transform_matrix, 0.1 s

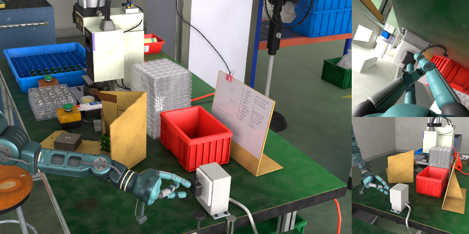R 686 -320 82, 94 -7 -35, 7 100 0, 30, tips 0 31 138, 17 10 162, -16 10 161. Camera 142 -1334 885, 40 80 -44, 90 -44 3
matrix: -0.344 0.074 0.936 0.686 0.028 0.997 -0.069 -0.320 -0.939 0.002 -0.345 0.082; gripper: 0.030; thumb: 0.000 0.031 0.138; index: 0.017 0.010 0.162; middle: -0.016 0.010 0.161

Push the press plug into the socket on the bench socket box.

matrix: -0.344 0.074 0.936 0.685 0.028 0.997 -0.069 -0.319 -0.938 0.002 -0.345 0.082; gripper: 0.020; thumb: 0.000 0.024 0.143; index: 0.012 0.007 0.153; middle: -0.010 0.006 0.151
